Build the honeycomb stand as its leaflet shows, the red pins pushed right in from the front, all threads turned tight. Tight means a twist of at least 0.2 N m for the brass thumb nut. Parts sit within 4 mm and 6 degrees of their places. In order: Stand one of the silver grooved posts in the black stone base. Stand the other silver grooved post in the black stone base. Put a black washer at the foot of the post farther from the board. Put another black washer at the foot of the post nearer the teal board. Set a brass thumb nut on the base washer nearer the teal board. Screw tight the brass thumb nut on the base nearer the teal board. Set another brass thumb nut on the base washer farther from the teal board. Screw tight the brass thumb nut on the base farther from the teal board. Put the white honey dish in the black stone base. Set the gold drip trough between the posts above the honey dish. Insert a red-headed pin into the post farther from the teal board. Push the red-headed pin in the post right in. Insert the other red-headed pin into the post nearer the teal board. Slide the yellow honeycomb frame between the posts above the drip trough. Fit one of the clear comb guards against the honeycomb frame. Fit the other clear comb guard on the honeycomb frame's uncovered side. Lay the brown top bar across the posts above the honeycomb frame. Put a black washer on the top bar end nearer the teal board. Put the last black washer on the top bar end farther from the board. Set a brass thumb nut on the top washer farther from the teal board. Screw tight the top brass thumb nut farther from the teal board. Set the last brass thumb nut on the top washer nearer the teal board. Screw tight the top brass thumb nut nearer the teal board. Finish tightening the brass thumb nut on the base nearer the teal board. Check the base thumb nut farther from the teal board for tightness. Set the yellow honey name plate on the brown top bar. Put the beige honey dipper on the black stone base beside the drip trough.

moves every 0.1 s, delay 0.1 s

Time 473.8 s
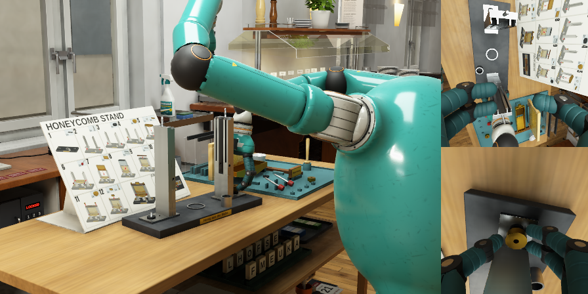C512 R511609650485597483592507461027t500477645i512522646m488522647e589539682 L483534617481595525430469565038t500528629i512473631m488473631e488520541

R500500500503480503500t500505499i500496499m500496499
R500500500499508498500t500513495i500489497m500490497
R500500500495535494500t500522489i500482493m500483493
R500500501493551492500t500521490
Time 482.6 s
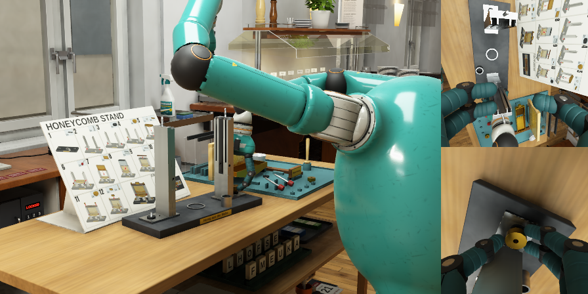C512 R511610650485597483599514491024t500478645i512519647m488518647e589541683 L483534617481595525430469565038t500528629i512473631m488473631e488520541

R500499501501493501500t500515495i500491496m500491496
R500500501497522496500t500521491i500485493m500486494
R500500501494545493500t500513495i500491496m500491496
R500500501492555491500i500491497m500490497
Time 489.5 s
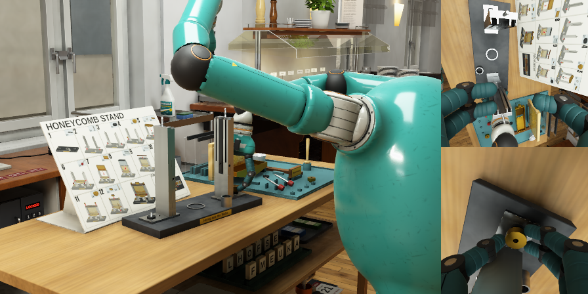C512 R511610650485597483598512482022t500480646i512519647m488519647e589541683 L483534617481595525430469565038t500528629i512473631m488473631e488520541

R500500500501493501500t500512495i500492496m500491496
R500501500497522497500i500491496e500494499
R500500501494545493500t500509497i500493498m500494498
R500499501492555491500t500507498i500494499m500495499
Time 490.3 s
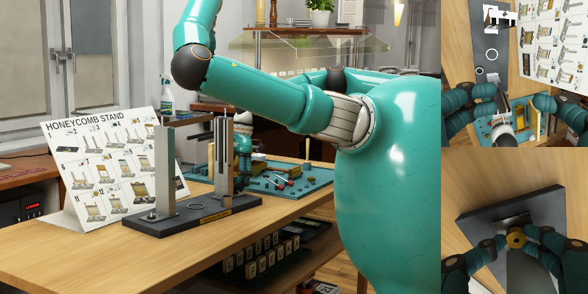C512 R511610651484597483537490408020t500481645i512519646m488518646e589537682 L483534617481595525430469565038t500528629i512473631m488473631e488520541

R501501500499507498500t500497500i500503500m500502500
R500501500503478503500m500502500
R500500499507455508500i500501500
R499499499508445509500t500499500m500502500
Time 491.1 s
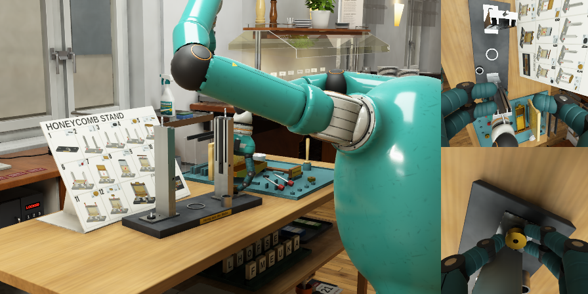C512 R511610650485597483599514491021t500481646i512520647m488518647e589541683 L483534617481595525430469565038t500528629i512473631m488473631e488520541

R500500500501493501500t500506497i500495498m500496498
R499500501497522496500t500508497i500494498m500495498
R500500501493545493500t500507498i500495499
R500500501492555492500t500506498i500495499e500490499
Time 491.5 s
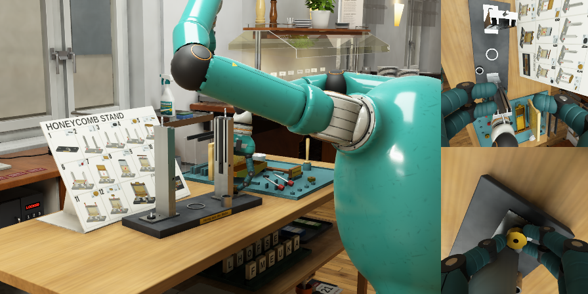C512 R511610650485597483594509466018t500483645i512518646m488517646e589541683 L483534617481595525430469565038t500528629i512473631m488473631e488520541

R501500500492557491500t500503499i500497499m500497499
R501500500492557490500t500501500i500499500m500499500
R501500500492553491500t500499500i500501500m500501500
R501500500495533495500t500498500i500503500m500502500
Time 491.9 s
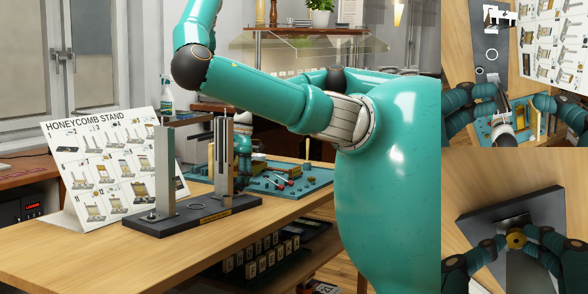C512 R511610651485597484537490408019t500482645i512519647m488517646e589537682 L483534617481595525430469565038t500528629i512473631m488473631e488520541

R501500500498512498500t500497500i500504500m500504500
hold
Ri500501500
R499500500501495501500t500499500
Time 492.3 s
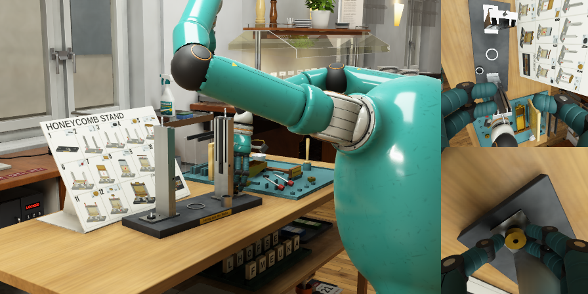C512 R511610651485597484527488404025t500479645i512522647m488520646e589536682 L483534617481595525430469565038t500528629i512473631m488473631e488520541

R499500500503475504500t500498500m500501500
R500501500506455507500m500501500
R500501500508446509500i500501500m500501500
R499500499508444510500t500504500i500496500m500496500
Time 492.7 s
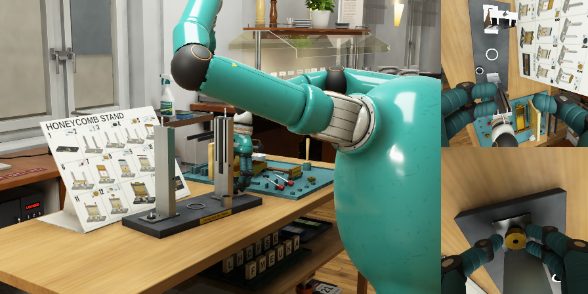C512 R511610650485597483567498426027t500477645i512522647m488522647e589538682 L483534617481595525430469565038t500528629i512473631m488473631e488520541

R499500499509443509500t500503499i500497499m500497499
R500500499508447509500t500512496i500491497m500491497
R500499499505467506500t500501500i500499500m500499500
R500500501501493501500t500509497i500492498m500493498
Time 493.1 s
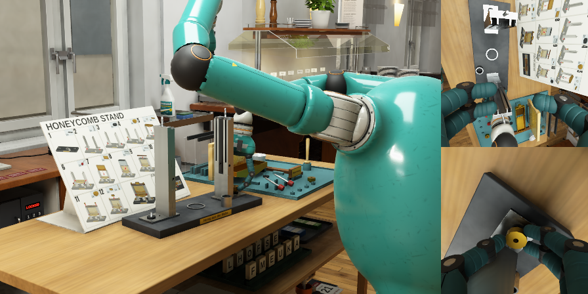C512 R511610650484597483599516499020t500481644i512519646m488518645e590542683 L483534617481595525430469565038t500528629i512473631m488473631e488520541

R500500501497522496500t500517493i500486496m500487496
R500501501493545493500t500521491i500483494m500484494
R500500501492555491500t500518492i500486495m500486495
R501500501492557491500t500513495i500489497m500490497e499489497
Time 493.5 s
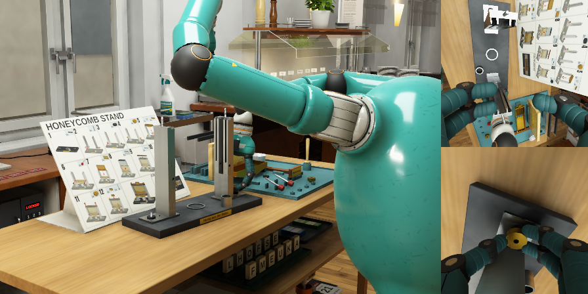C512 R511610650485597483584504447016t500484644i512517646m488516646e589540683 L483534617481595525430469565038t500528629i512473631m488473631e488520541

R501500500492557491500t500504499i500497499m500496499
R501500500492553491500t500498501i500501500m500500499
R501500499494532494500t500497500i500502499m500502499
R501500499498507499500t500497500i500503500
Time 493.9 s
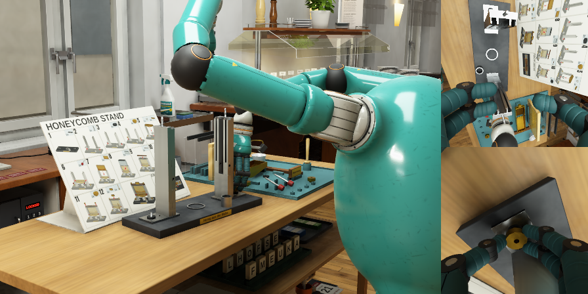C512 R511610651485597484529488405020t500481645i512518646m488518646e589537682 L483534617481595525430469565038t500528629i512473631m488473631e488520541

R500500500503478504500i500502500m500502500
R499500500507455507500
R499500500508445509500
R499499499508444509500t500502501i500497501m500498501
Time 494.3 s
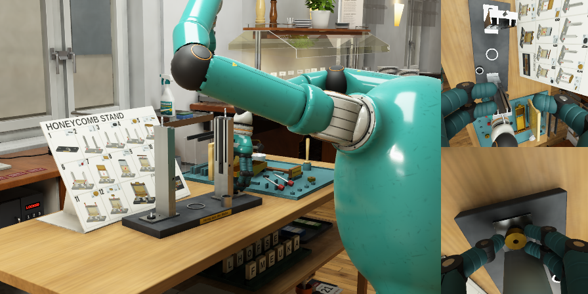C512 R511610650485597483575500434023t500479644i512520646m488519646e589539682 L483534617481595525430469565038t500528629i512473631m488473631e488520541

R500500500509443509500t500503500i500497500m500498500
R500500499508447509500t500514495i500489496m500490497
R500500499504468506500t500523489i500482492m500482493
R500500500501493501500t500521490i500484493m500484494
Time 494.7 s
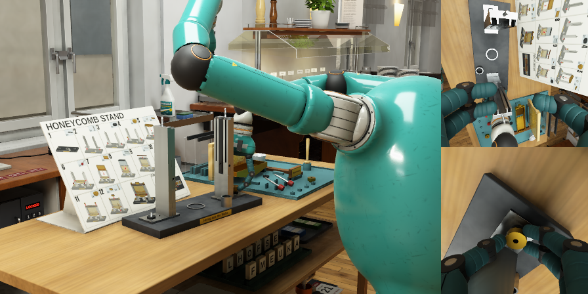C512 R511610650485597483599515496019t500482645i512518646m488517646e589542683 L483534617481595525430469565038t500528629i512473631m488473631e488520541

R500499500497522496500t500519492i500486495m500486495
R500499501494545493500t500517493i500487496m500487496
R500499501492555492500t500516493i500488496m500488496
R501499501492556491500t500512495i500491497m500491497
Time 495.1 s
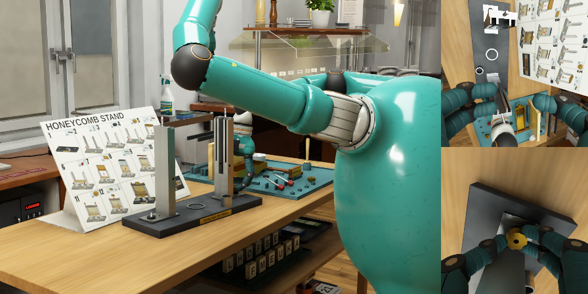C512 R511610650485597484584504446016t500483644i512517646m488517646e589540683 L483534617481595525430469565038t500528629i512473631m488473631e488520541

R501499500491557491500t500504499i500497499m500496499e499489497
R501500500492553491500t500499500i500501499m500500499
R501500499495533494500t500497500i500502499m500502499
R501500499499507499500t500497500i500502500m500502499
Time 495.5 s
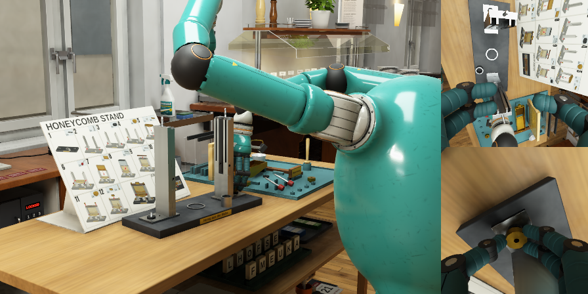C512 R511610651485597484532489406019t500482644i512518646m488518646e589537682 L483534617481595525430469565038t500528629i512473631m488473631e488520540

R500500500503478504500i500502500
R499500500506455507500i500501500
R499500500508445508500
R499500499508443509500t500502501i500498501m500499501
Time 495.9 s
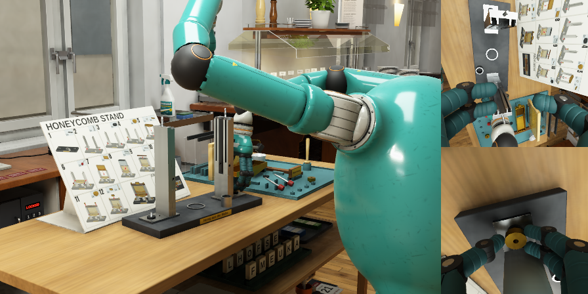C512 R511610650485597483575500434023t500479644i512520645m488519645e589539682 L483534617481595524430469565038t500528629i512473631m488473631e488520541

R500500499508443510500m500498501
R500500500508447509500t500503499i500498500m500498500
R500500500505468505500t500513495i500490497m500490497
R500500500501493501500t500522489i500483493m500484493
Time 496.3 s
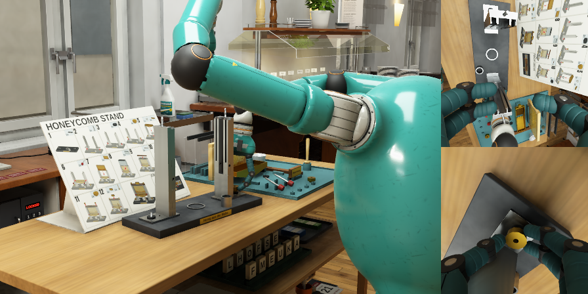C512 R511610650485597483599515499020t500481645i512519646m488517646e589542683 L483534617481595525430469565038t500528629i512473631m488473631e488520541

R500500500497522497500t500520491i500485494m500486494
R500500501494545493500t500517493i500486495m500488496
R501499501492555491500t500511496i500490497m500493498
R501499501491557491500t500508497i500493498m500494498
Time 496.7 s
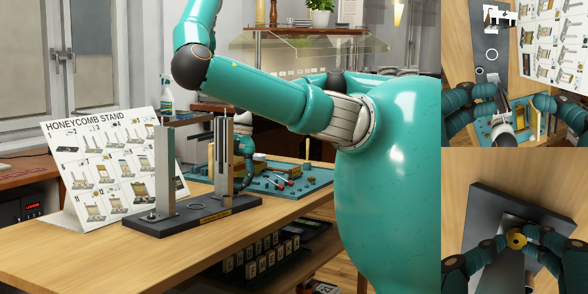C512 R511610650485598484590507456017t500483644i512518646m488516646e589541683 L483534617481595525430469565038t500528629i512473631m488473631e488520541

R501500500491557491500t500503499i500497499m500498499
R501500500492553491500t500499500i500500499m500500499e499489497
R501500500495533494500t500498500i500502499m500501499
Rt500498500i500502500m500501499
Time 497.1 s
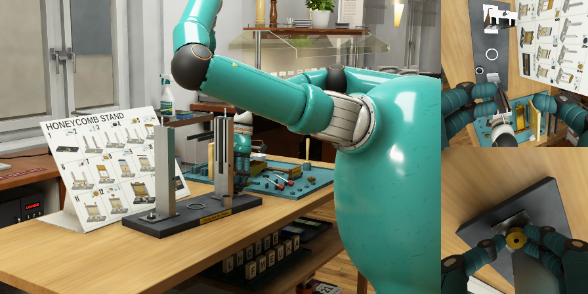C512 R511610651485597484529488405021t500481644i512519646m488518646e589536682 L483534617481595524430469565038t500528629i512473631m488473631e488520541

hold
R500500500500500500500
hold
R500500500501496501500
R500500500504476504500
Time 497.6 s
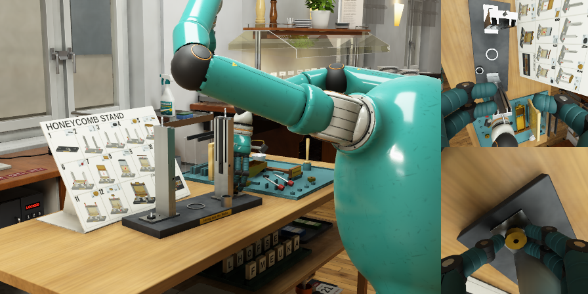C512 R511610651485597484530489405023t500480644i512521646m488519645e589536682 L483534617481595525430469565038t500528629i512473631m488473631e488520541

R499500500506455507500
R499501500508445509500
R499500499508443510500t500501502i500497501m500499502
R500500499508443509500t500502502m500503502
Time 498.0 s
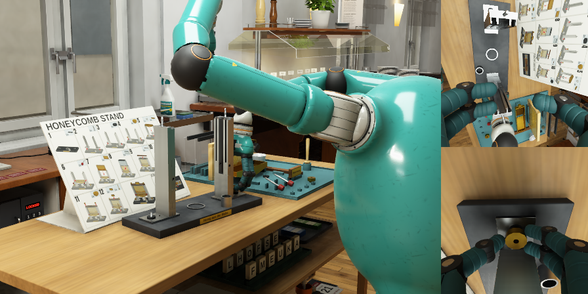C512 R511610650484597483587506452023t500480644i512520646m488519645e589540683 L483534617481595525430469565038t500528629i512473631m488473631e488520541

R500500500508447508500t500499501i500501500m500502501
R500499500505467506500t500509496i500493497m500493497
R500500500501493502500t500519491i500484494m500483494
R500500500497523496500t500518492i500485495m500485495
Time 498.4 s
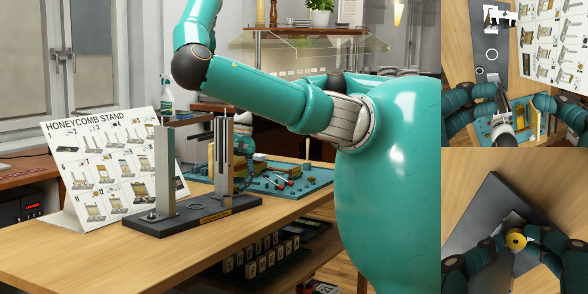C512 R511610650485597483599516500019t500482645i512518646m488518646e590542683 L483534617481595525430469565038t500528629i512473631m488473631e488520541

R500500500494545492500t500515495i500489497m500488497
R500500500492555491500t500514495m500490497
R501500500491557491500t500510497i500492498m500492498
R501500500492557491500t500503499i500497499m500497499
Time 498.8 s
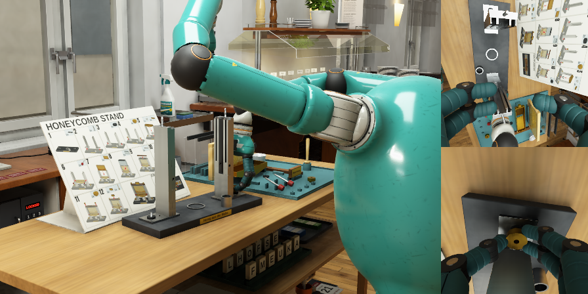C512 R511610651485597483571499430016t500484644i512517646m488517646e589539683 L483534617481595525430469565038t500528629i512473631m488473631e488520541

R501500500492553491500t500499500i500500499m500500499
R501500499495532495500t500497500i500502499m500501499
R500500499499507499500t500497500i500503500m500502499
R499500500503478503500i500502500
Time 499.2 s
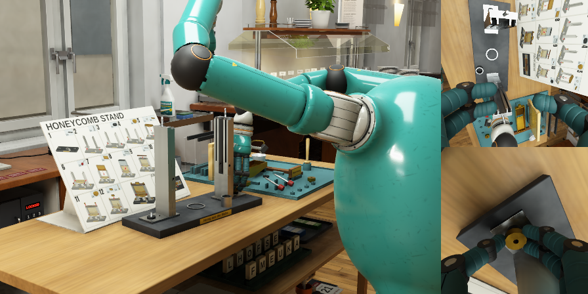C512 R511610651485597484529489405020t500481645i512518645m488518646e589538682 L483534617481595525430469565038t500528629i512473631m488473631e488520541

R499500500506455507500
R499500500508445509500
R500500500508444509500t500498501i500498501m500498501
R500500499508443509500t500502500i500499500m500499500
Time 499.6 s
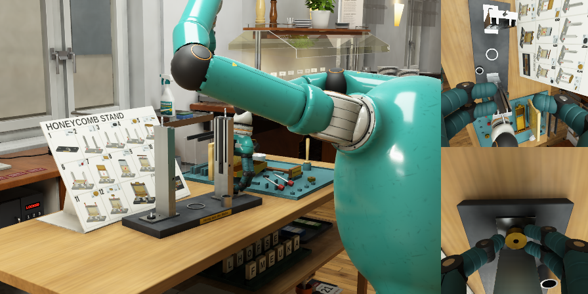C512 R511610650485597483582503443023t500480645i512520646m488520646e589540683 L483534617481595525430469565038t500528629i512473631m488473631e488520541

R499499499508447509500t500510497i500493498m500493498
R500500500505468506500t500521492i500485495m500486495
R500500500501493502500t500521491i500484494m500485494
R500500500497522496500t500518492i500485495m500487496e499494499
